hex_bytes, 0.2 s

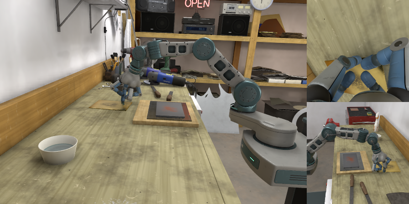R -143 319 1125, -35 92 16, 30 27 -92, 3, tips 0 -1 158, 21 0 124, 0 21 125, -21 0 124. Camera 337, 1 28 96, 100 -4 0

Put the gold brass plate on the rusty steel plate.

77B95E7C37AC81D78AFFF800800800800800800800800800800800800
